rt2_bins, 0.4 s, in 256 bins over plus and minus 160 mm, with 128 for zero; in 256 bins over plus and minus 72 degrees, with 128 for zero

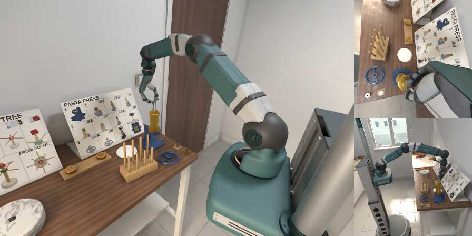R 608 -270 1146, -52 -31 -80, 69 40 -60, 16, tips 15 31 123, 24 59 124, 6 65 125. Base. Camera 78 519 1528, 39 -80 -45, -88 -47 8

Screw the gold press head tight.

0 129 126 128 128 128 47 252 128 128 128 128 128 128 128 128 128 128 128 128
